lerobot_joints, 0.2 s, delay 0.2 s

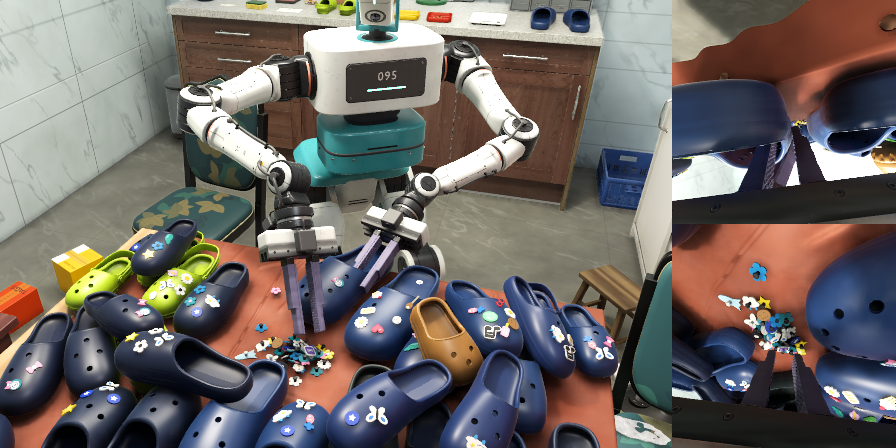R joints 97 47 -105 77 68 -49 28, 715 -340 55, 66 -4 -75, -15 97 -19, 26. L joints 72 6 -91 78 -160 26 -122, 598 -214 38, 58 -73 -36, 78 62 0, 24. Torso joints 96. Camera 1475 -512 732, -82 24 -52, 28 96 0
{"right_j1.pos": 96.9, "right_j2.pos": 47.0, "right_j3.pos": -104.8, "right_j4.pos": 77.0, "right_j5.pos": 68.5, "right_j6.pos": -48.5, "right_j7.pos": 28.5, "right_grip.pos": 20, "left_j1.pos": 71.7, "left_j2.pos": 6.0, "left_j3.pos": -91.0, "left_j4.pos": 78.2, "left_j5.pos": -159.9, "left_j6.pos": 25.8, "left_j7.pos": -122.0, "left_grip.pos": 18, "t1.pos": 96.3}

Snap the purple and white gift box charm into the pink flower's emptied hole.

{"right_j1.pos": 96.1, "right_j2.pos": 46.9, "right_j3.pos": -104.8, "right_j4.pos": 76.4, "right_j5.pos": 67.9, "right_j6.pos": -47.1, "right_j7.pos": 28.8, "right_grip.pos": 20, "left_j1.pos": 71.7, "left_j2.pos": 6.0, "left_j3.pos": -91.0, "left_j4.pos": 78.2, "left_j5.pos": -159.9, "left_j6.pos": 25.8, "left_j7.pos": -122.0, "left_grip.pos": 18, "t1.pos": 96.2}
